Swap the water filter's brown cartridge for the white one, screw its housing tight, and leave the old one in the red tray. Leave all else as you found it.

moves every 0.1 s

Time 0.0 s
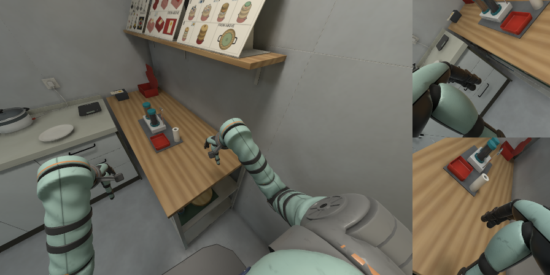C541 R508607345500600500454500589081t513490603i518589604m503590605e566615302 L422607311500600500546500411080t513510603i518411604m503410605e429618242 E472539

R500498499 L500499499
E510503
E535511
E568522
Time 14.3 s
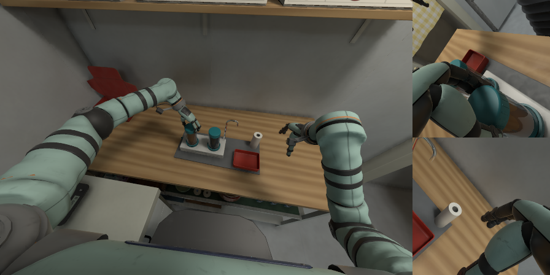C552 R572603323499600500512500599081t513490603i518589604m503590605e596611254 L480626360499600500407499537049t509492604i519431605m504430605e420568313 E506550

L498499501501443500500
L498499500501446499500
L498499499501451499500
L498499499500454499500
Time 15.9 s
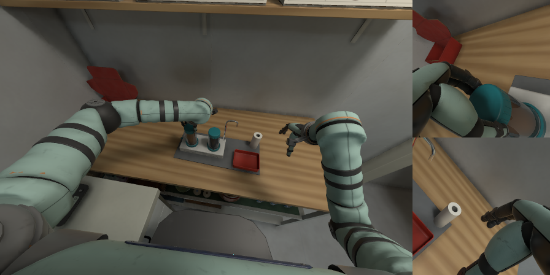C553 R572603322499600500512500599081t513490603i518589604m503590605e596611253 L480625360501600500572500431049t516492605i517430605m503430605e429564316 E506550

L499498497500491501500
L500499497500491500500
L509503491498494500500e524468508
L504502493498492500500e542427510
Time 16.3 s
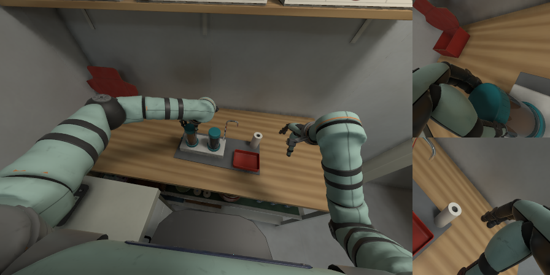C553 R573603322500600500512500599081t513490603i518589604m503590605e597611253 L482626360500600500580500440049t514488604i518426605m503426605e436558318 E506550

L496498499500488500500e539435503
Re502499501 L496497500501488500500e524472499
L498498498500490500500t501466491i498525496m500514498e517487498
L498499497499489500500t501465490e523488497
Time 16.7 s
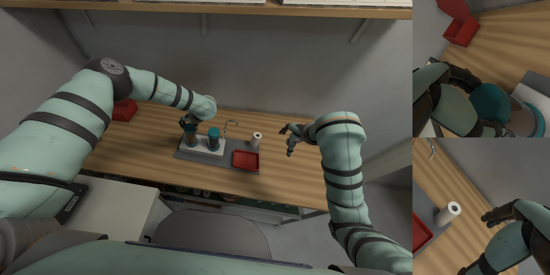C553 R572604322499600500512500599081t513490603i518589604m503590605e595611254 L480625360500600500588500453049t514491605i519429605m503428605e447539318 E506550

L497500496499475501500e547484491
L496499497500458501500e565489484
L499498499501466500500t498465491m500511498e548500486
L501498499501486499500
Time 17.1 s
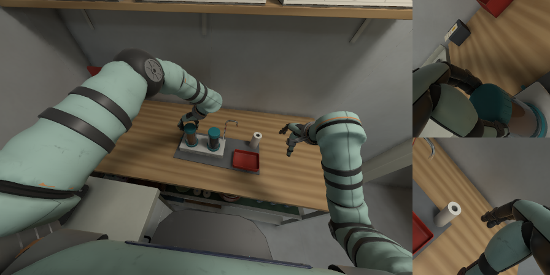C553 R572604322499600500512500599081t513490603i518589604m503590605e595611254 L479625360500600500600500496049t516492604i518430605m503430605e467534314 E506550

Lt499463490
hold
L499498498t500465491
hold
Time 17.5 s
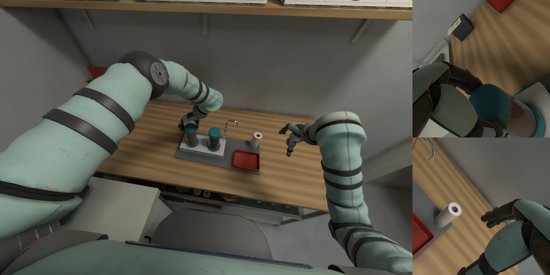C553 R572603322499600500512500599081t513490603i518589604m503590605e596611253 L480625360500600500600500499049t515492604i518430605m503430605e469535313 E506550

Lt500463490
hold
Lt500464491i499522496
L499498498500499500500t499482498i500511499m500505499
L499498497500498500500t501500500i500499500m500500501
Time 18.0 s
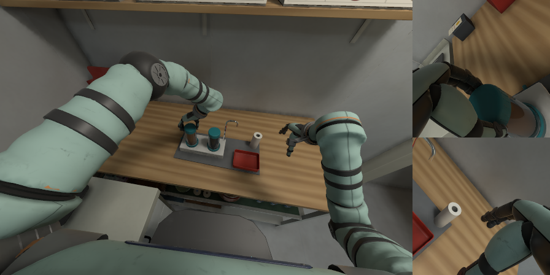C553 R572603322499600500512500599081t513490603i518589604m503590605e596611254 L480625360500600500600500500050t514492605i518429606m503429605e469535313 E506550

L499498497500498500500t500501500m500499500e503502499
Lt500501500i499498500m500498500e504502499
Lt499501500i499498500m500498500
Lt500502500i500497500m500497500
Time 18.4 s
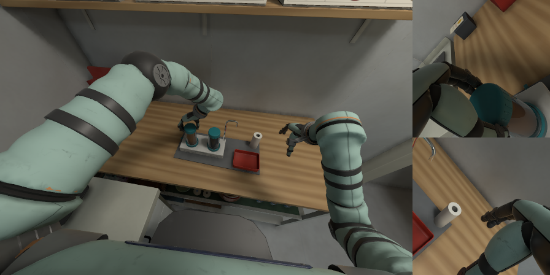C553 R572603322499600500512500599081t513490603i518589604m503590605e596611254 L480625360500600500600500501055t515495604i518426606m503427606e470535313 E506550

Lt499509499i500491500m500492500
Lt499508500i500491500
L499499499500502500500t498505500i500495500m500496500
L499499499500506500500i500501499
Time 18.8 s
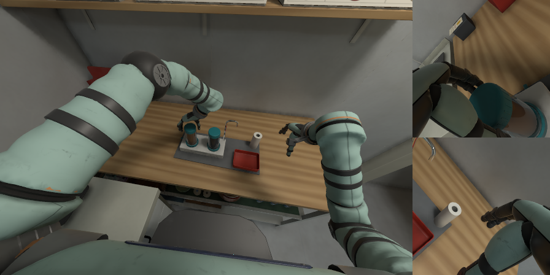C553 R572603322499600500512500599081t513490603i518589604m503590605e596611254 L480625360500600500600500499070t513502604i518418606m503420606e470535313 E506550

L498499499500519500500t499499500i500502500e486493504
L498499499500538500500e474484505
L499498499500549499500
L499498498500552499500e465484505
